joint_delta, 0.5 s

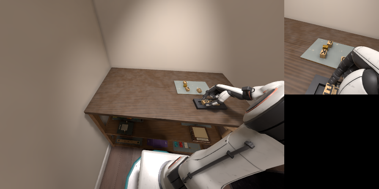R joints 51 11 105 24 84 -90, 489 -225 43, -5 48 -88, 100 9 -1, 15, tips 21 42 176, 21 92 177, 10 64 89, -15 61 80, -31 59 73. Torso joints 328. Base. Camera 21 164 546, 69 8 -72, 11 -99 0

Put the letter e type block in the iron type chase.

R500500502503498498506t500495500i500504500m500500500r500500500l501500500 B500500500
